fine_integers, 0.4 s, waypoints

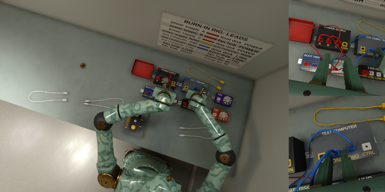R 738 -66 123, 57 0 -82, 2 -100 1, 16. L 651 115 265, 57 0 -82, 0 -100 0, 26. Base. Camera 386 154 1272, 18 6 -98, 34 -94 1
73813,-6575,12308,29958,272,9322,1593,65140,11491,26494,-29973,38,-9409,2606,0,0,0

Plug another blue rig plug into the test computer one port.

73854,-6676,11706,29971,255,9324,0,65224,11739,27091,-29937,70,-9470,2606,3,5,3
